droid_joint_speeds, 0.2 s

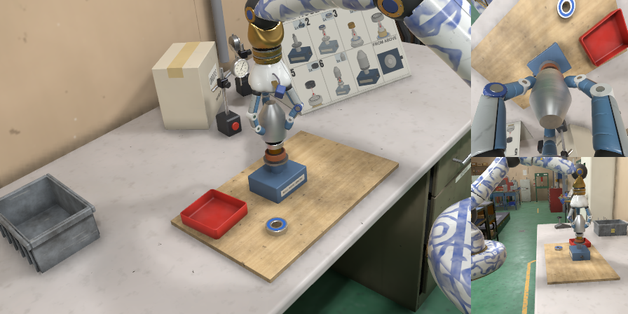R joints -9 39 -36 79 24 69 -34, 582 -120 185, 1 1 -100, 100 8 1, 51, tips 0 -32 146, 29 18 146, -29 18 146. Torso joints 475. Base. Camera 190 803 736, 40 -75 -53, -91 -40 -12

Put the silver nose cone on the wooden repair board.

[-0.16, -0.19, -0.34, 0.18, 0.06, 0.10, 0.53, 0.75, 0.000, 0.000, 0.000, 0.000, 0.000, 0.000, 0.000, 0.000, 0.000, 0.000, 0.000, 0.000, 0.00]
